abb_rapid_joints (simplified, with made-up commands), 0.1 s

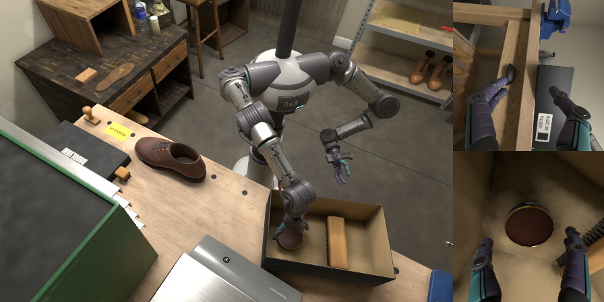R joints 113 4 24 45 -26 -62 -80, 493 -142 934, 17 2 -98, -9 100 0, 83, tips 0 -50 96, 8 49 97, -8 49 97. L joints 57 50 63 122 -52 83 117, 342 146 852, 99 -12 -5, 5 0 100, 50, tips 0 31 96, 8 -31 97, -8 -30 97. Torso joints 299. Camera 699 -391 1705, -55 15 -82, 26 97 1
T_ROB_R: MoveAbsJ [112.7,3.6,23.7,44.9,-26.2,-61.5,-80.2], v10, fine, tool0;
T_ROB_R: g_MoveTo 83.2;
T_ROB_R: Set_thumb [0.0,-50.1,96.0];
T_ROB_R: Set_index [7.6,49.2,97.2];
T_ROB_R: Set_middle [-7.6,49.2,97.1];
T_ROB_L: MoveAbsJ [57.4,50.3,62.6,122.4,-51.7,83.4,116.9], v10, fine, tool0;
T_ROB_L: g_MoveTo 50.3;
T_ROB_L: Set_thumb [0.0,31.1,95.8];
T_ROB_L: Set_index [7.6,-30.5,96.9];
T_ROB_L: Set_middle [-7.6,-30.5,96.9];
Set_torso [298.6];

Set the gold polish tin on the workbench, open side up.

T_ROB_R: MoveAbsJ [109.2,3.1,23.1,43.3,-26.5,-59.3,-79.9], v150, fine, tool0;
T_ROB_R: Set_thumb [0.0,-50.0,96.0];
T_ROB_R: Set_index [7.6,48.9,97.3];
T_ROB_R: Set_middle [-7.6,49.0,97.2];
T_ROB_L: g_MoveTo 50.7;
T_ROB_L: Set_thumb [0.0,30.5,95.9];
T_ROB_L: Set_index [7.6,-30.9,96.7];
T_ROB_L: Set_middle [-7.6,-30.2,96.9];
